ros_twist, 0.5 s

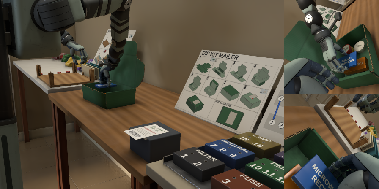R 431 118 878, 0 0 -100, 3 100 0, 52, tips 12 5 104, 18 70 106, 3 70 105, -10 69 103. L 357 258 981, 8 -11 -99, -57 81 -13, 20, tips 13 -23 104, 17 -55 105, 3 -56 106, -11 -56 102. Base. Camera -296 -1170 1198, 58 78 -25, 80 -60 0

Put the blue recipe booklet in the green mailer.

right_twist: {linear: {x: 0.000, y: -0.001, z: -0.066}, angular: {x: 0.00, y: 0.00, z: 0.00}}
right_gripper: {position: 0.038}
right_thumb: {thumb_x: 0.003, thumb_y: 0.000, thumb_z: 0.000}
right_index: {index_x: 0.000, index_y: 0.000, index_z: 0.000}
right_middle: {middle_x: 0.000, middle_y: 0.000, middle_z: 0.000}
right_ring: {ring_x: 0.000, ring_y: 0.000, ring_z: 0.000}
left_twist: {linear: {x: 0.000, y: 0.000, z: 0.000}, angular: {x: 0.00, y: 0.00, z: 0.00}}
left_gripper: {position: 0.020}
left_thumb: {thumb_x: 0.000, thumb_y: 0.000, thumb_z: 0.000}
left_index: {index_x: 0.000, index_y: 0.000, index_z: 0.000}
left_middle: {middle_x: 0.000, middle_y: 0.000, middle_z: 0.000}
left_ring: {ring_x: 0.000, ring_y: 0.000, ring_z: 0.000}
cmd_vel: {linear: {x: 0.000, y: 0.000}, angular: {z: 0.000}}
